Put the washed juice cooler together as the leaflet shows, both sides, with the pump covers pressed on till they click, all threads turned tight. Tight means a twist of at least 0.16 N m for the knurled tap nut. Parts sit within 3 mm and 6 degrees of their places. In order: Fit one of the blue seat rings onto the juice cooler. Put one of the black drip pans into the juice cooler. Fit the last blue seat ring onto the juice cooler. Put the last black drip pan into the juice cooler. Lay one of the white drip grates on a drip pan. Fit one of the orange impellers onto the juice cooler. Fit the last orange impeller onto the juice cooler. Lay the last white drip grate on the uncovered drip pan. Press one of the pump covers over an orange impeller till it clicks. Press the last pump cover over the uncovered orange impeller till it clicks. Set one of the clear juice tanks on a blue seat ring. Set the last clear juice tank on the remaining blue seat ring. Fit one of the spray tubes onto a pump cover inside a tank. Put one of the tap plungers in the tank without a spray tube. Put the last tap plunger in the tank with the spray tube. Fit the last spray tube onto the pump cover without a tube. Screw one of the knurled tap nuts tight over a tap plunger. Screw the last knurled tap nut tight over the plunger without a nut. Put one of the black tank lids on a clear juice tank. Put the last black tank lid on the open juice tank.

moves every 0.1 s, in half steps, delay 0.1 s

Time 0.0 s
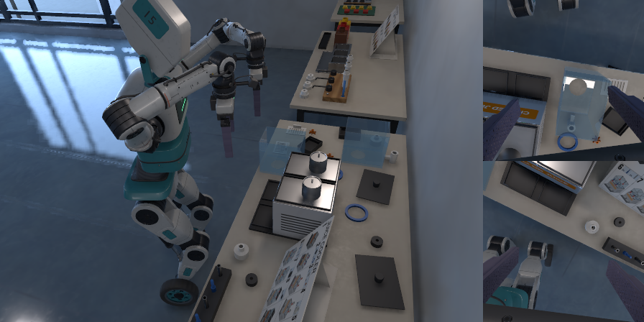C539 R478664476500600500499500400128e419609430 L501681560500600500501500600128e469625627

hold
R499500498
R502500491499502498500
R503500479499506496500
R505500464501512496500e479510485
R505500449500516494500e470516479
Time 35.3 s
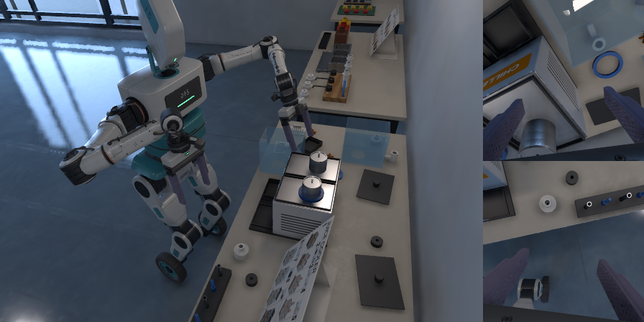C539 R447696452511599490437500422099e370653439 L550715540529593476565500576116e518647629

L592524534491514490500e494520539
L584542527491514490500
L574560522491516490500
L562574515491516490500
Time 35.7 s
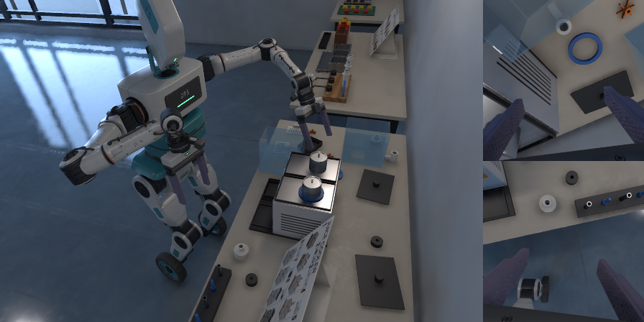C539 R447696452511599490437500422099e370653439 L569722547531589466573500568116e517653638

L550584508489516490500
L540590504490516492500
L538592502490514492500
L535592499490514492500e500548485
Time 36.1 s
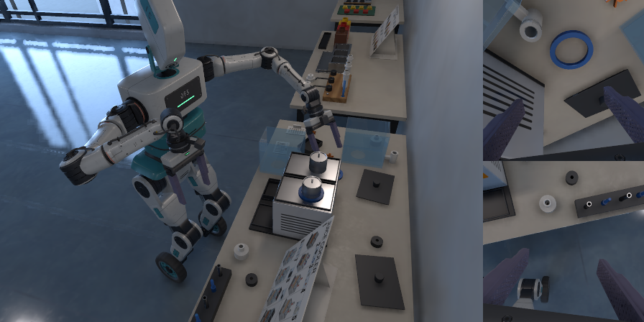C539 R447696452511599490437500422099e370653439 L580741549531584456581500558116e518663639

L531590500490514492500
L525576500492512494500
L512558499495506497500
L503536497498502499500
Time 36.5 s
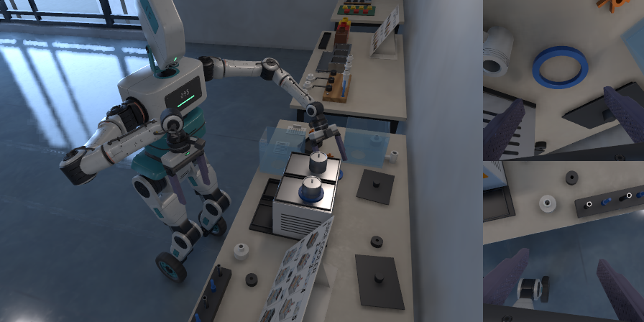C539 R447696452511599490437500422099e370653439 L587759550530579448587500550116e518675635

hold
hold
L499500498
hold
L499508498
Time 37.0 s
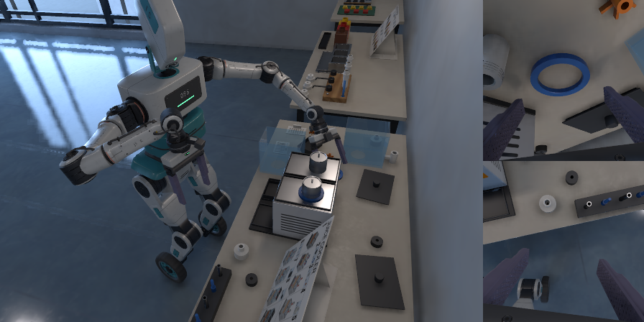C539 R447696452511599490437500422099e370653439 L587762550531579447587500550116e517679634

L499524498
L499534498498502501500
L500538500
L500528500
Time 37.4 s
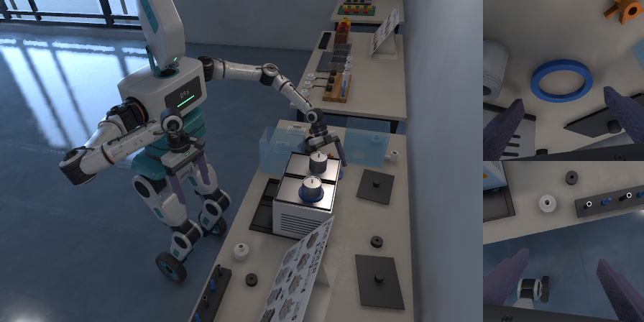C539 R447696452511599490437500422099e370653439 L587766549530579446587500549116e517682632

L499512498
hold
hold
L501500502500500500460
L501500502500500500460
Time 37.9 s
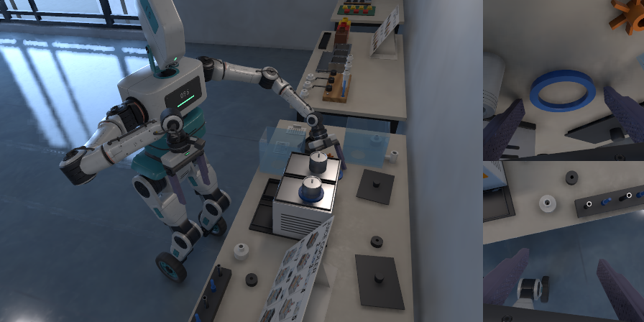C539 R447696452511599490437500422099e370653439 L587770549530579446587500549116e516684631

L500500500500500500460
hold
L500500500500500500460
L500500500500500500490
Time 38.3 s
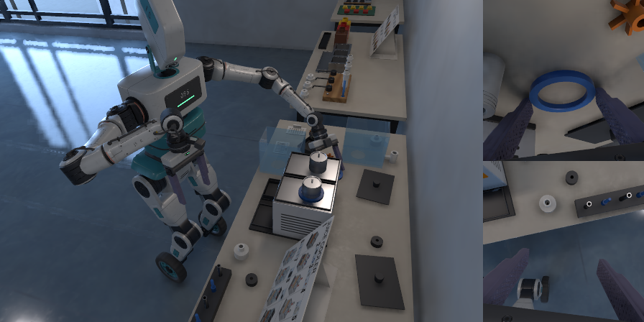C539 R447696452511599490437500422099e370653439 L587770549530579446587500549090e516684631

L500500500500500500490
L500500500500500500490
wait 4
L500482500
L499458498500498500500e507466513
L499430496500496500500
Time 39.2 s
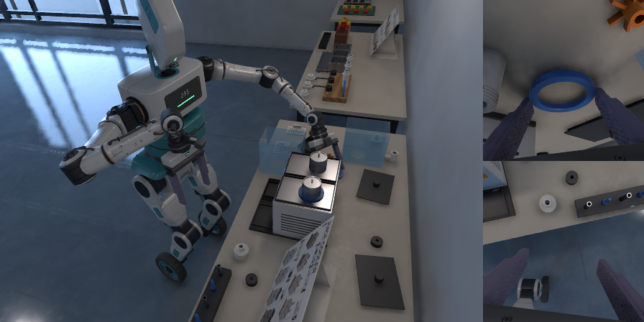C539 R447696452511599490437500422099e370653439 L587767549530579446587500549089e516684631

L497412495500494500500
L495400495500494500500
L494396493501494502500
L496396493501492502500e502448514
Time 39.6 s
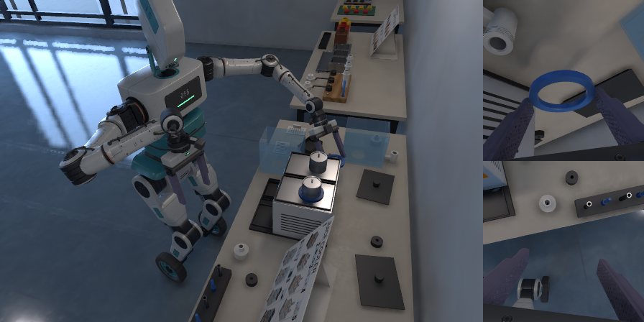C539 R447696452511599490437500422099e371653439 L586747548533578447585500553089e518672637

L495396491500492500500e501448510
L496396493500494500500e498456509
L496396493500494500500e497456505
L493398487500494500500
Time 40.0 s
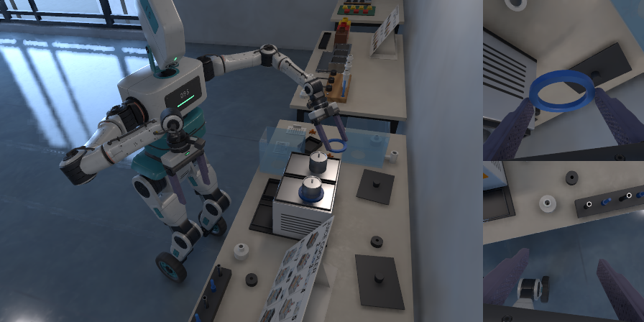C539 R447696452511599490437500422099e371653439 L586724546536578450581500558089e517661640

L486400477500494500500
L475410461501492502500
L465426445500492500500
L454448429500492500500
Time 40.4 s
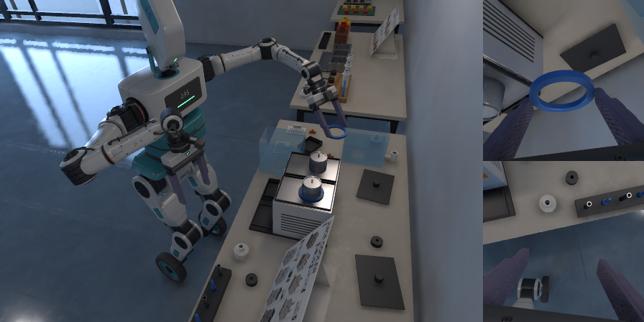C539 R447696452511599490437500422099e371653439 L581703540539579452578500563089e517652638

L447468419500494500500e506470447
L444484415500494500500e505472441
L442496416498494501500e503478435
L445504417498494501500e501484434
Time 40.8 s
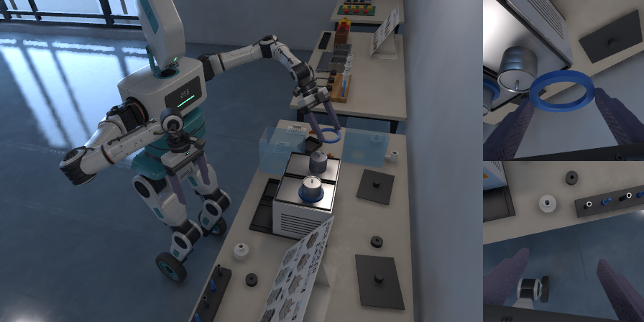C539 R447696452511599490437500422099e371653439 L569697522541579454574500567089e518645626

L448506423500494500500
L466516449500496500500
L483524476
L496518493
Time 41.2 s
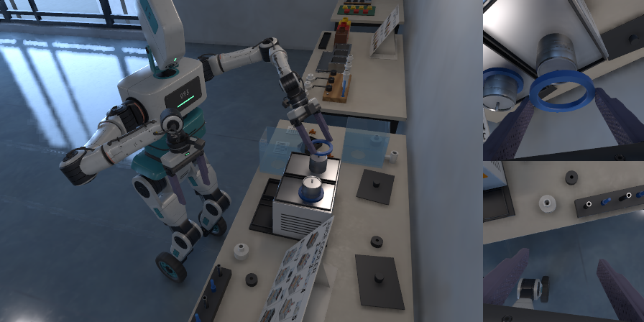C539 R447696452511599490437500422099e371653439 L560699508543579456572500570089e518643613

hold
hold
hold
L499510502
L498520501
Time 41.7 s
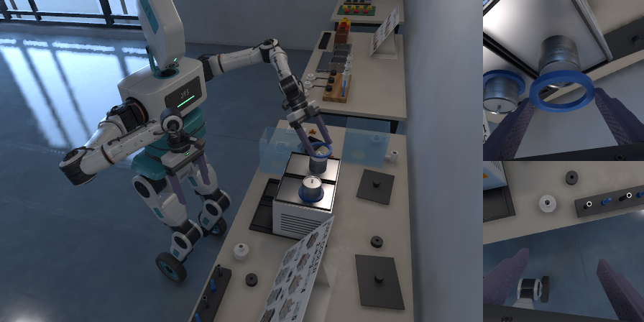C539 R447696452511599490437500422099e371653439 L560701508543578455572501570089e519644612

L498528501
L498532501
L500530500
L500526500
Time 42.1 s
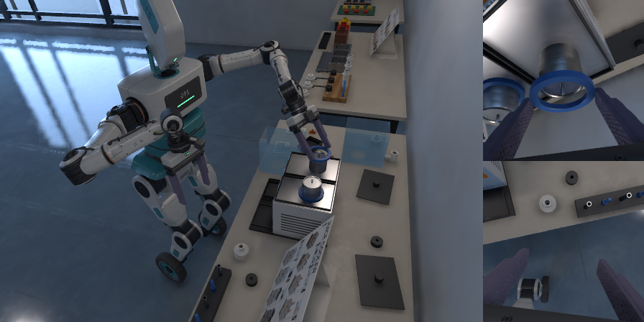C539 R447696452511599490437500422099e371653439 L560707508543579455572501570089e519648612

L500532500
L501544502e502512493
L500548500
L500544500
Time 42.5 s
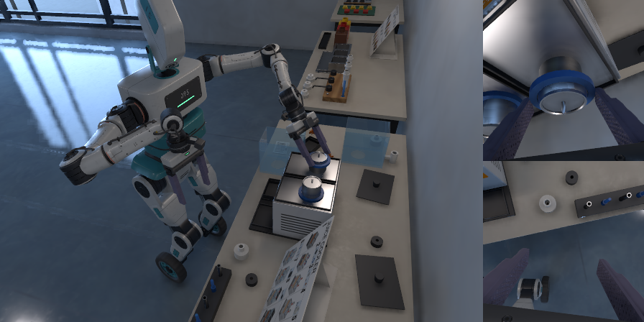C539 R447696452511599490437500422099e371653439 L560714508543579455572501570089e520650612

L498536501
L500524500
L500512500
hold
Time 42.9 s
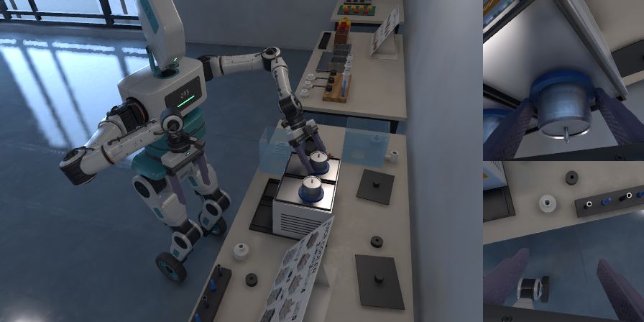C539 R447696452511599490437500422099e371653439 L560722508543579455572501570089e520653611

hold
L500502500500500500511
hold
hold
hold
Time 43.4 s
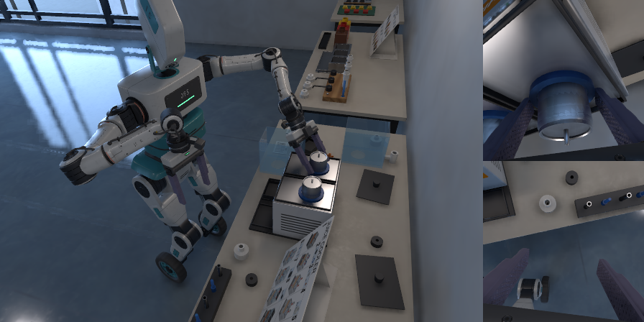C539 R447696452511599490437500422099e371653439 L560723508543578455572500570097e520654611

L498490501
L495474503
L483466521502498501500
L462468552505498503500e497472544
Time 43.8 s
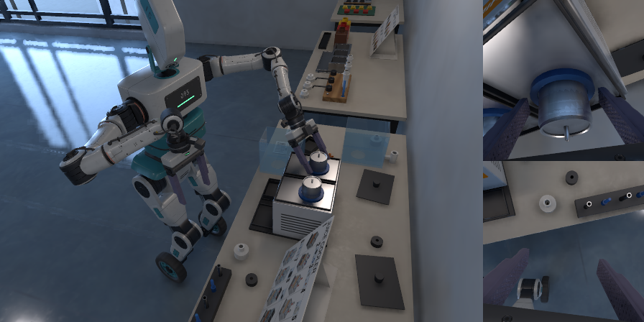C539 R447696452511599490437500422099e371653439 L559720508543578455572500569100e520653612

L462466576505500505528e494470572
L480462590506500507500
L506458594506498507500
L527458592506498507500
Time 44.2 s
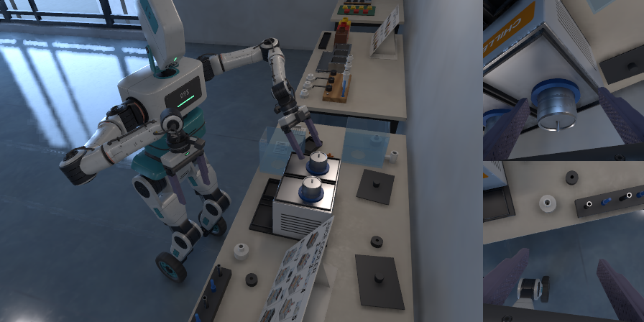C539 R447696452511599491437500422099e370653439 L553712523541581458571500570100e519647626

L535468594508500508500
L534482598508500508500e479498568
L531498601506498507500
L525512603506498507500
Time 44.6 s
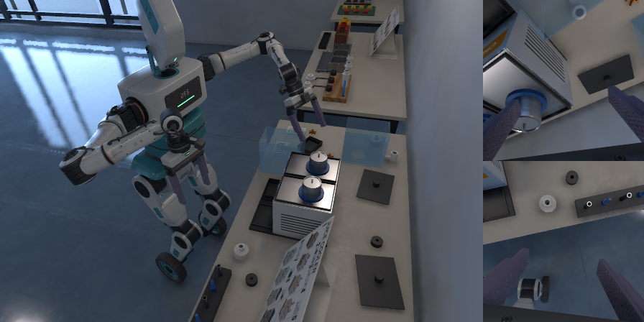C539 R447696452511599491437500422099e370653439 L559705544537585462571500570128e515646642

L521524602508498506500
L517532601507498504500
L514536600505498505500
L512538600506498507500
